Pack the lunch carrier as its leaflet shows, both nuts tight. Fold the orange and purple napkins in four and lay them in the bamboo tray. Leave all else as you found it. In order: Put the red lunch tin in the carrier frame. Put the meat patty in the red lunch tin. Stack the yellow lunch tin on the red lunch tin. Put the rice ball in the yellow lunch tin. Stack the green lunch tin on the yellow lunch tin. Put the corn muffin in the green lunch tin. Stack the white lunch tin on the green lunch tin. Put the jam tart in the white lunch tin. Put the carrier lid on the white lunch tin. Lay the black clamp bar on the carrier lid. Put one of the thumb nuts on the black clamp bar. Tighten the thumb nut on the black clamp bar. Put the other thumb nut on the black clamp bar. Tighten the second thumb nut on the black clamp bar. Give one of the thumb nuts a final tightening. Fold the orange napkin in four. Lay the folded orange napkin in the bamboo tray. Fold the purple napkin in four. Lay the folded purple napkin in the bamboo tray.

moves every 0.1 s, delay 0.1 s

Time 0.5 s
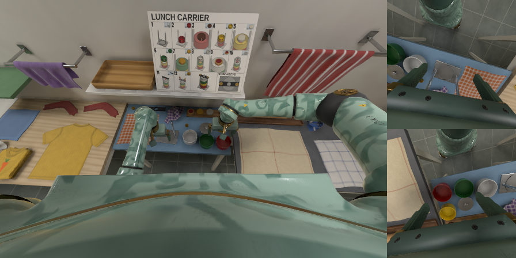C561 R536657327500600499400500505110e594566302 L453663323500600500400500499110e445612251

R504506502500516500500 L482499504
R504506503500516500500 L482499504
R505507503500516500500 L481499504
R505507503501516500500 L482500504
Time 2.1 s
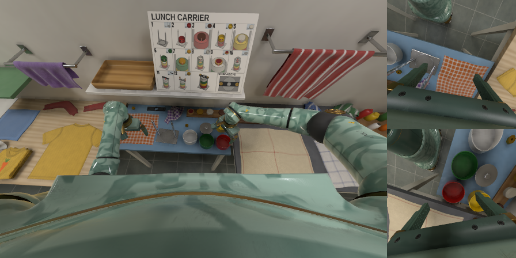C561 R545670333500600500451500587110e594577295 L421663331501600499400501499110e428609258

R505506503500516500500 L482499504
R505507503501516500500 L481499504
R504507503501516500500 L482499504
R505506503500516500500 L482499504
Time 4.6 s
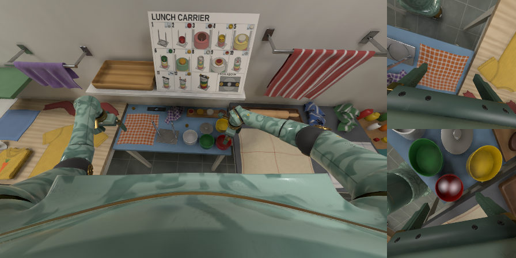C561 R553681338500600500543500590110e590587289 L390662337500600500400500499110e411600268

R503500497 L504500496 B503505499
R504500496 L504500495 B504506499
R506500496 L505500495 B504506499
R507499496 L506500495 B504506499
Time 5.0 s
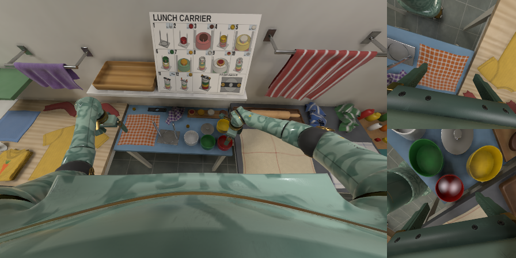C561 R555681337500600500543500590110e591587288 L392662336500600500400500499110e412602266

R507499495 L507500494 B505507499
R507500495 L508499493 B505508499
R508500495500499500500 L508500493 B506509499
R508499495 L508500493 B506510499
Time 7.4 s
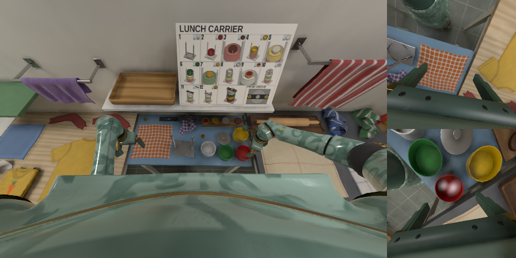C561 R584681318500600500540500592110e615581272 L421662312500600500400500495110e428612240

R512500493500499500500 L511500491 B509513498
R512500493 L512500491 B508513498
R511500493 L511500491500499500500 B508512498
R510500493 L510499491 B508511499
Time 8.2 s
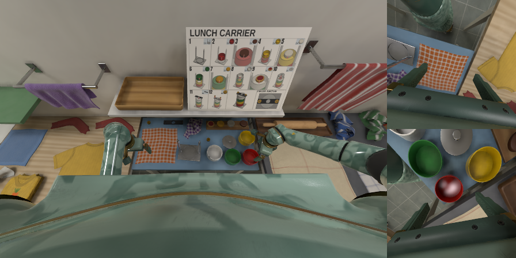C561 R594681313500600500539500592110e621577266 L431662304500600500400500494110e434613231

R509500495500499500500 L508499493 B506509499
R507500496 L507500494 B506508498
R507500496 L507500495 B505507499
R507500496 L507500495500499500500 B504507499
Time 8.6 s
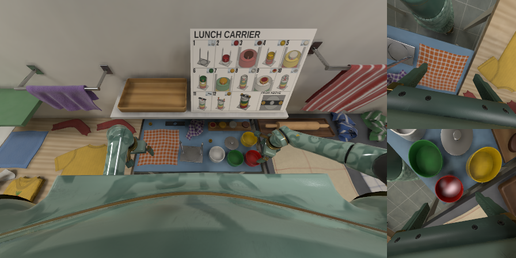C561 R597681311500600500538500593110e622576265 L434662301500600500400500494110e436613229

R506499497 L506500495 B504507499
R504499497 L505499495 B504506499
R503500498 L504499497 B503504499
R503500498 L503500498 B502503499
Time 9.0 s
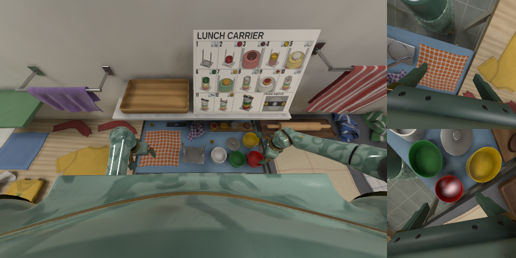C561 R600681309500600500538500593110e624575264 L437662299500600500400500493110e438613227

R504500497 L503500497 B502503500
L502500497 B502503500
R501499499 L501500499
hold
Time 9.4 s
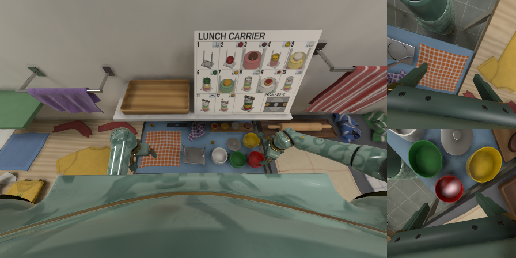C561 R601681309500600500538500593110e624575263 L438662299500600500400500493110e438613226

hold
hold
hold
hold
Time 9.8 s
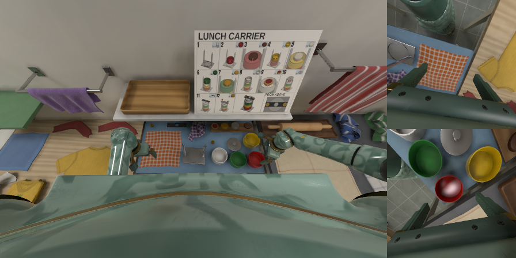C561 R601681309500600500538500593110e623575263 L438662299500600500400500493110e438613226

hold
R500499500 L500499500
Re504502499 Le505507501
Re507504498 Le508514501
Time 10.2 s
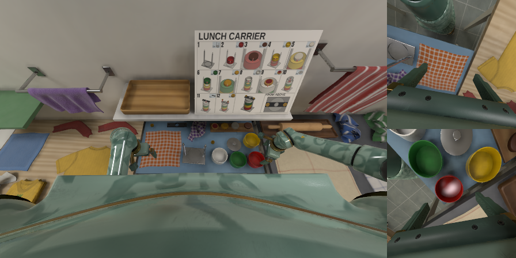C561 R601681309500600500538500593110e624574263 L438662299500600500400500493110e438612226

Re507505497 Le509516502
Re506505498 Le510514503
Re505505498 L500500500e509512503
R500500500 Le505508502
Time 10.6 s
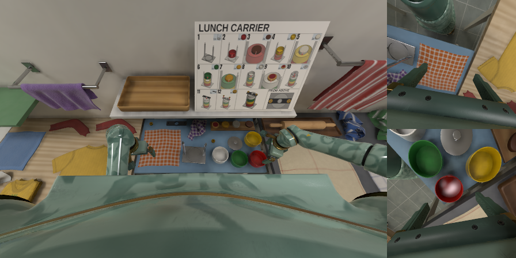C561 R601674308500600500538500593110e626570262 L438656298500600500400500493110e442612227

hold
hold
hold
hold
Le494501499
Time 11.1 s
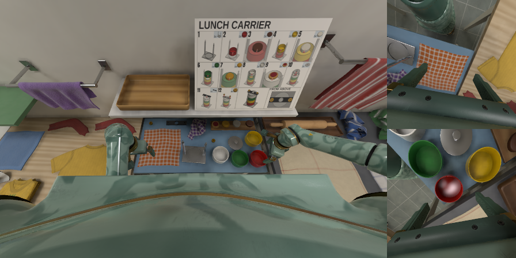C561 R601673308500600500538500592110e627570261 L438654298500600500400500493110e443613227

Le475500499
L500500500e457498500
L500500500e449495503
Le447491507
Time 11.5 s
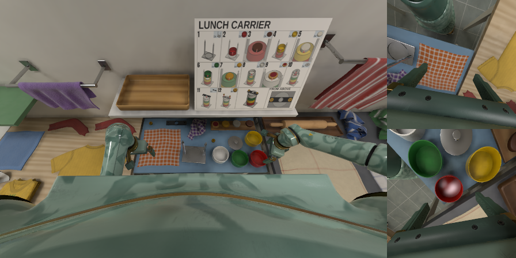C561 R601673308500600500538500593110e627570261 L438654298499600500400499493110e433612227

L501500500e446487511
Le447483515
L501499499e450480519
Le454477521
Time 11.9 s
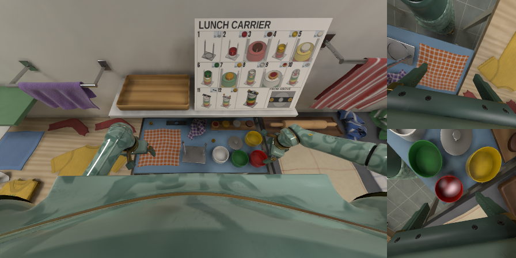C561 R601673308500600500538500593110e627570261 L438654298499600500400499493110e410607232

L500500499e458474524
Le463473526
Le469473526
L501500499e474473526
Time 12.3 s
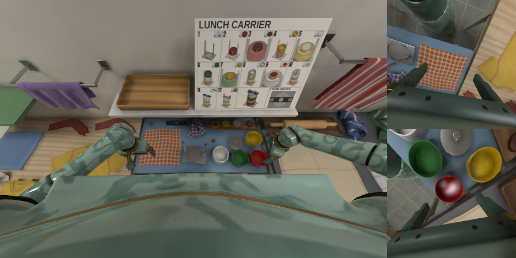C561 R601673308500600500538500593110e627569261 L438654298499600500400499493110e392596242

Le479473526
Le483474525
L500499500499501499500e486475524
Le489476524
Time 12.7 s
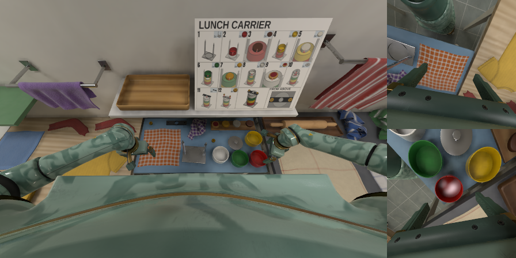C561 R601673308500600500538500593110e627570261 L438654298499600501400499493110e383585254

L500500499500500499500e492477523
Le494478522
Le496479521
L500499500499500500500e498485515
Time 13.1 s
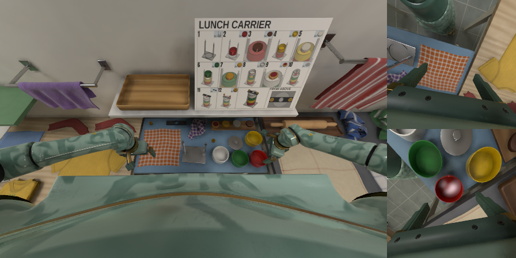C561 R601673308500600500538500593110e627569261 L438654298500600501400500493110e379575264

Le500494506
hold
hold
L500500499
hold
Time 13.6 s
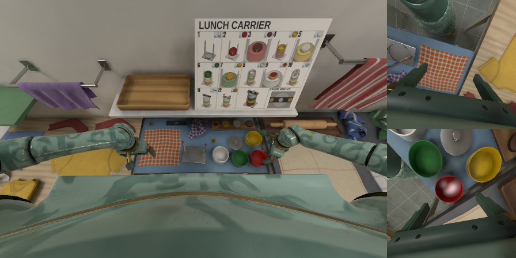C561 R601673308500600500538500593110e627570261 L438655298500600500400500493110e379571268

hold
R500499500e502501500 L500499500e498501500
Re504502499 Le497503501
R500499499e505503498 L500499499e496505501
Re505504498 Le496506500
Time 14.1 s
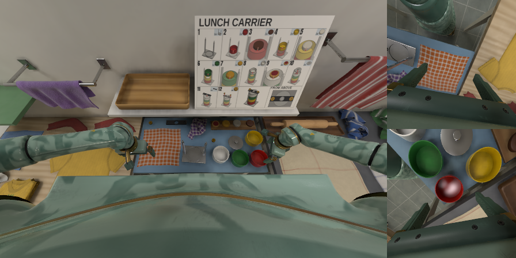C561 R601671308500600500538500592110e628568261 L438652298500600500400500493110e378570268

Re505505498 L500499500e496508500
Re506506497 Le496509501
R500499500e506507497 Le495510501
Re506507497 Le495510501
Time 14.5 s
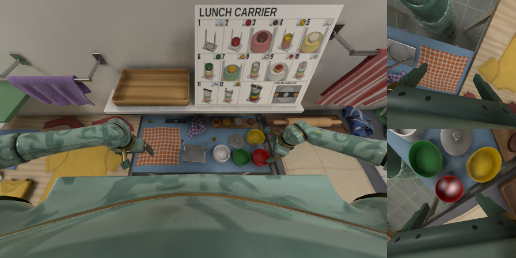C561 R601664307500600500538500592110e630563259 L438645297500600500400500493110e376566267

Re506507497 Le496510502
Re506507497 Le496510502
Re505508497 Le496511502
Re505508497 Le496511502
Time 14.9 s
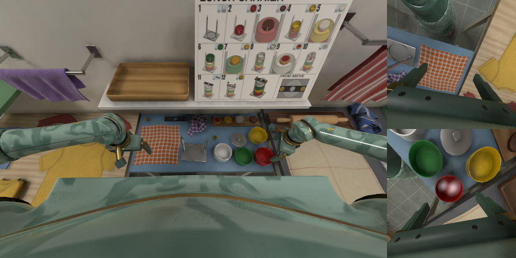C561 R601655306500600500538500592110e633558257 L438637296500600500400500493110e374562267

Re505508497 Le496511502
Re505508497 Le496511502
Re504508497 Le496511503
Re504509497 Le497511503
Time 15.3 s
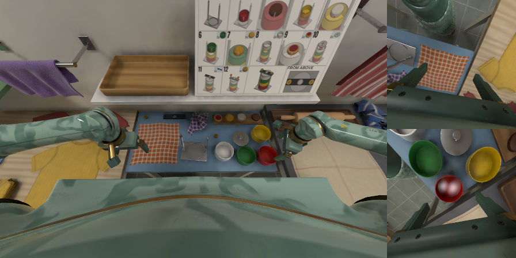C561 R601646305500600500538500592110e635553254 L438628295500600500400500493110e373559266

Re503508497 L500501500e497510503
R500501499e503506498 Le498508502
Re502505499 Le498506501
Re501504499 Le499504501
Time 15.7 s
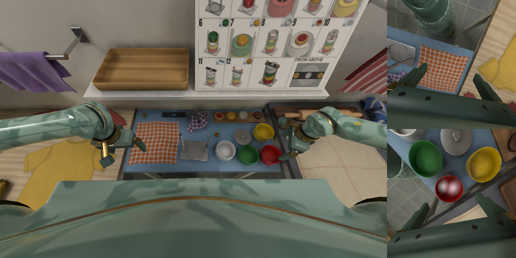C561 R601640303500600500538500592110e637549251 L438621294500600500400500493110e372556266

Re501503500 L500501499e499503501
hold
hold
R500500500
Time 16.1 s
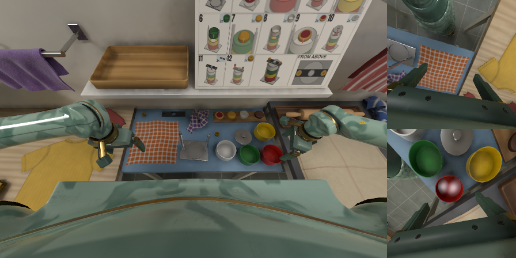C561 R601638303500600500538500592110e637548250 L438619293500600500400500493110e371555266

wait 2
R500500501 L500500501 B499500500
R500500504 L500500504 B497500500
R500500507 L500500507 B493500500
R500500509 L500500509 B490500500
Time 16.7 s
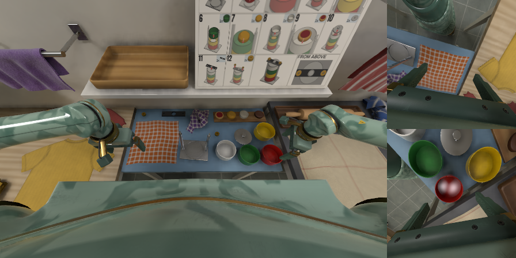C561 R601638304500600500538500592110e637548251 L438619294500600500400500493110e372555266

R500499510 L499499510 B488500500
R500499512 L499500511 B488500500
R499500512 L500500512 B488500500
R500500512 L500500512 B488500501
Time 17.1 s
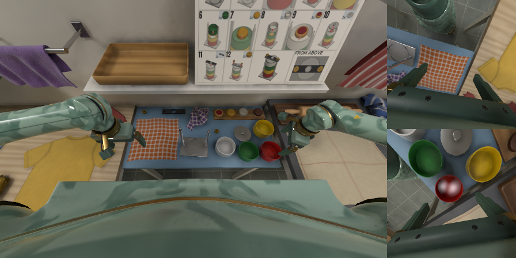C561 R601638309500600500538500593110e636551254 L438619299500600500400500493110e372556268

R500500509 L500500509 B490500501
R500499505 L500500506 B493500500
hold
R500500502 L500500502
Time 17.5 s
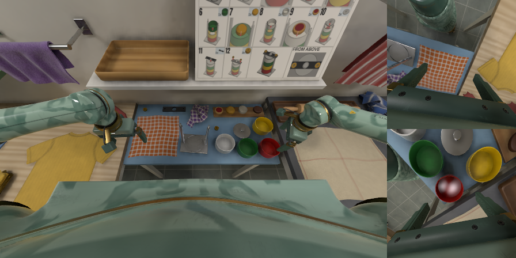C561 R601638313500600500538500592110e635552257 L438619303500600500400500493110e374556270

hold
hold
hold
hold
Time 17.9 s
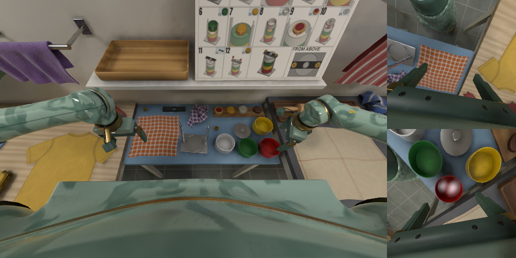C561 R601638313500600500538500592110e635553256 L438619303500600500400500493110e374556270

hold
hold
R500499500
L500502500
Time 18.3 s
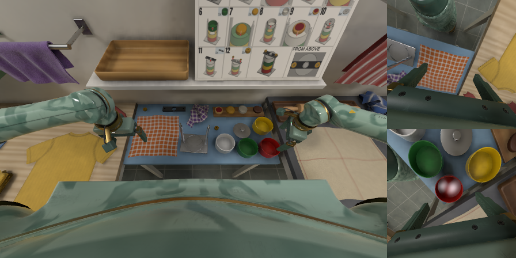C561 R601638313500600500538500592110e635553256 L438619303500600500400500493110e374556270

Re501502499 L500506500e500505501
Re502504498 L500508500e499509501
Re503505498 L500509500e499511501
R500498499e503506498 L500511499e499512502
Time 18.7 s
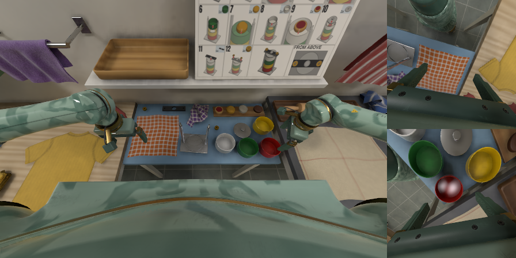C561 R601636313500600500538500592110e635551256 L438619303500600500400500493110e374556270

Re503507498 L500514499e499514502
Re503508498 L500515500e499516502
Re503509498 L500517500e499517502
Re503510498 L500519500e499518502
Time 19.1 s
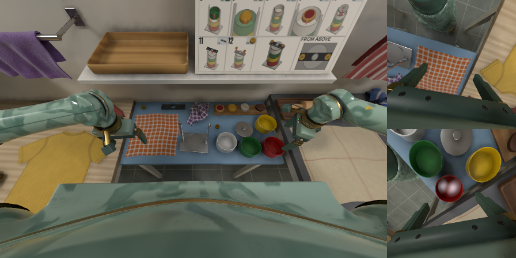C561 R601629311500600500538500592110e637548253 L438619301500600500400500493110e373556269

Re503510497 L499519500e499520502
Re503511498 L499520499e499521502
Re502511498 L500521499e499521503
Re502511498 L500521500e499521503
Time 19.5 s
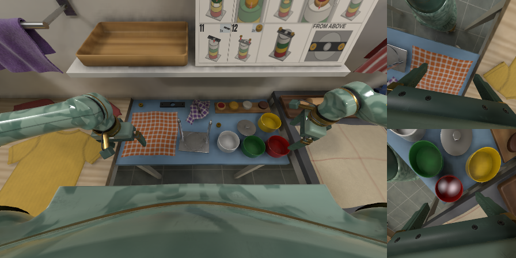C561 R601620308500600500538500592110e638544249 L438619298500600500400500493110e373556267

Re502511498 L500521500e499522503
Re502512498 L500521500e499522503
Re501512498 L500520500e499521504
R500500499e501512498 L500519500e499521504
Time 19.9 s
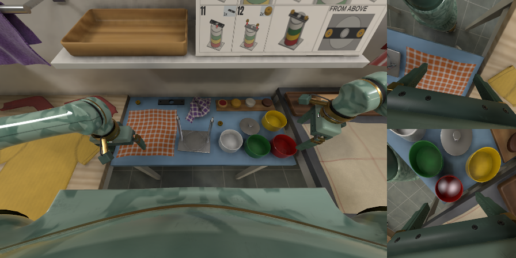C561 R601612305500600500538500592110e639540245 L438619295500600500400500493110e372557266

Re501512498 L500518499e499520503
Re501511498 L500516499e499518503
Re501510499 L500514500e499516503
Re500508499 L500513500e499514503
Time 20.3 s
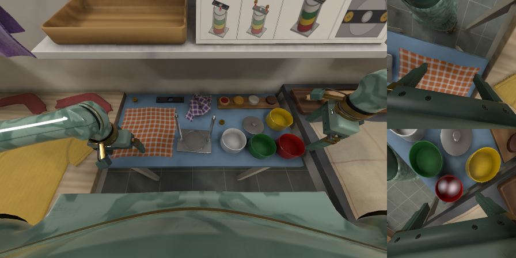C561 R601601301500600500538500592110e639535240 L438619291500600500400500493110e372556263

R500501500e500507500 L500511499e499512502
Re500506500 L500509499e500510501
Re500504500 L500507500e500508501
R500501499 L500505500e500505501
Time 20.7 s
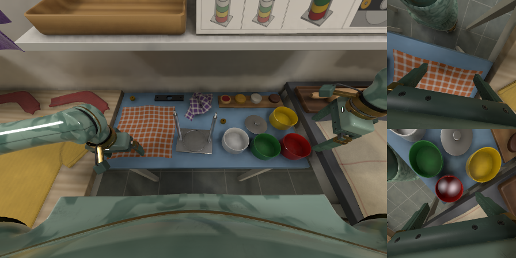C561 R601596299500600500538500592110e639533238 L438618289500600500400500493110e371556262

hold
R500500500
hold
hold
R499506499
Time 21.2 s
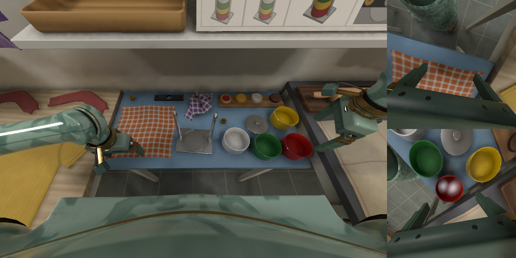C561 R601595298500600500538500592110e639533237 L438618289500600500400500493110e371556261

R499511498
R499517497
R499522497
R499524497
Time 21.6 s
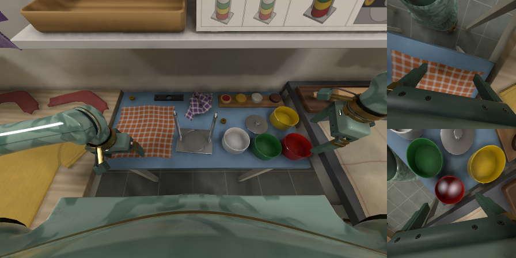C561 R601600298500600500538500592110e639533238 L438619289500600500400500493110e371556261

R499523498
R499521498
R499518498
R500517499
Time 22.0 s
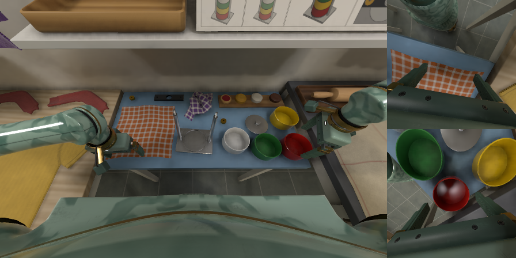C561 R600610297500600500538500592110e639535239 L438619289500600500400500493110e371556261

R500517500
R500517500
R500517500
R500513500
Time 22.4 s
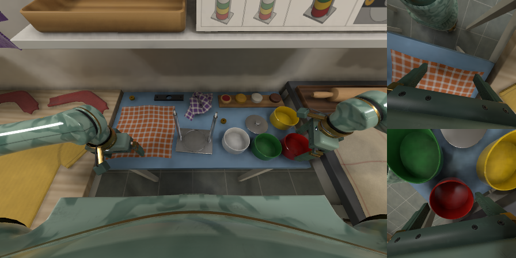C561 R600618296500600500538500592110e639538241 L438619289500600500400500493110e371556261

R500509499
hold
R500501500
hold
